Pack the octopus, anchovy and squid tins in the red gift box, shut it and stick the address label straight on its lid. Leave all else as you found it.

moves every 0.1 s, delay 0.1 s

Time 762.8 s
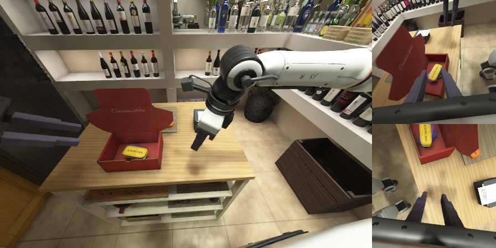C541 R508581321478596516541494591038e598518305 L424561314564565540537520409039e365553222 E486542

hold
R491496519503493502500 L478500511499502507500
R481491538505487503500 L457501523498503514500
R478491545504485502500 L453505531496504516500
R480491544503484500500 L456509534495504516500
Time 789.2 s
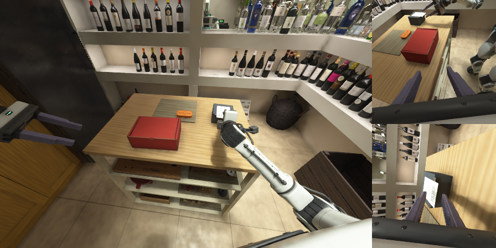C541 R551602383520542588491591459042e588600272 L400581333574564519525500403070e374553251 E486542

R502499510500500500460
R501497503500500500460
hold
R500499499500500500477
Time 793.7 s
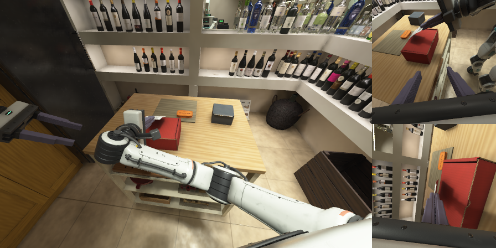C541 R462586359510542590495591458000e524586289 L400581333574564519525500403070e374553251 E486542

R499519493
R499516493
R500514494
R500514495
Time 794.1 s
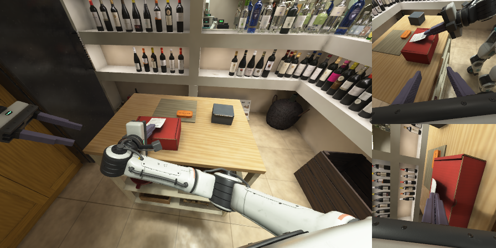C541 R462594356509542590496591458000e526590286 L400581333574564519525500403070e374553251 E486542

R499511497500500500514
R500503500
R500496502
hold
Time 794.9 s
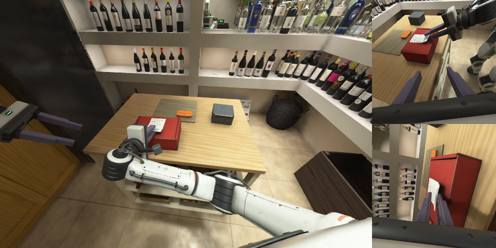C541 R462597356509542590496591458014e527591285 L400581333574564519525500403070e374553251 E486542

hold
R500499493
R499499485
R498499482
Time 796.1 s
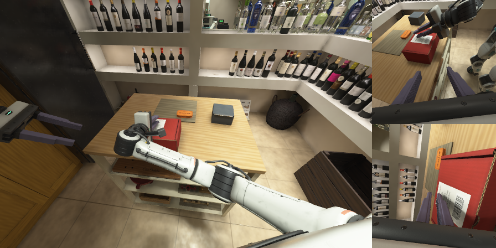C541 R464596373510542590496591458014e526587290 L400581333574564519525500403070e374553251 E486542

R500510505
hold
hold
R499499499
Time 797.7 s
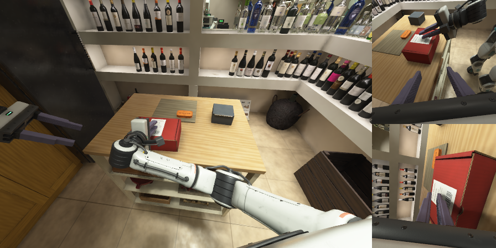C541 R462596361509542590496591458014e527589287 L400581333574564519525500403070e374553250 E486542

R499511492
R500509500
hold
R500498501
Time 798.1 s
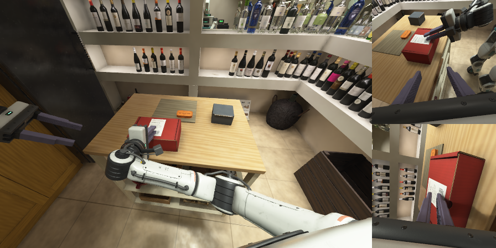C541 R462599357509541591496591459013e527592285 L400581333574564519525500403070e374553251 E486542

R500493501
R500492501
hold
hold
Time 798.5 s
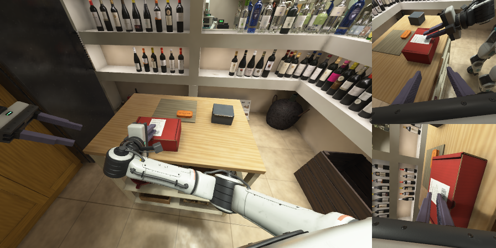C541 R462596357509542590496591458014e527591285 L400581333574564519525500403070e374553251 E486542

hold
hold
R503489507499495500500
R507480514497489500500
R510485517497486499500
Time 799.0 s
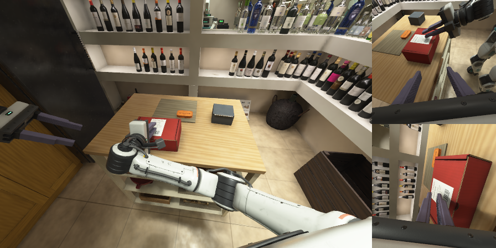C541 R463593359504543590498590457014e528591286 L400581333574564519525500403070e374553251 E486542

R512494516497485498529
R516495511497485497500
R521491503498486496540
R525484490500488495540e536499509
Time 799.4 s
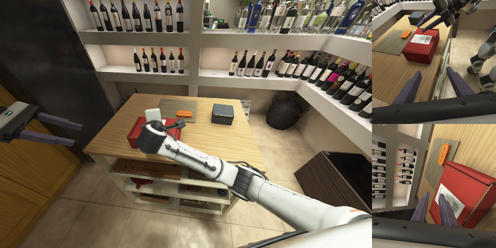C541 R470589365486548587512588453037e542592292 L400581333574564519525500403070e374553250 E486542

R527478480500489494540
R528475477500489494536
R526476478500488494500
R516486487500492496500
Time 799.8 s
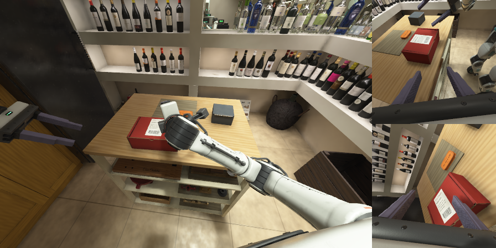C541 R481579356474549583527586457102e558591295 L400581333574564519525500403070e374553251 E486542

hold
hold
R499500500
hold
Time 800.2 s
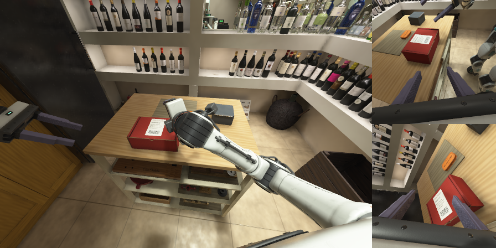C541 R484577354471550582532585459102e562590296 L400581333574564519525500403070e374553250 E486542

hold
hold
hold
hold
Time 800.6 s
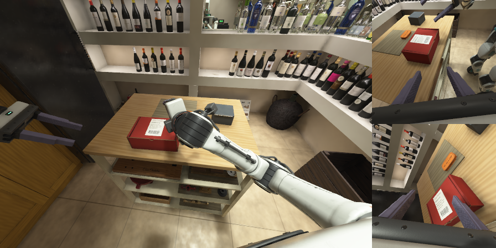C541 R484577354471550582531585458102e562590296 L400581333574564519525500403070e374553251 E486542

hold
hold
hold
hold
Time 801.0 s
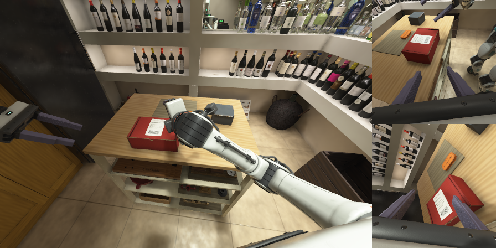C541 R484577354471550582531585458102e562590296 L400581333574564519525500403070e374553251 E486542

done
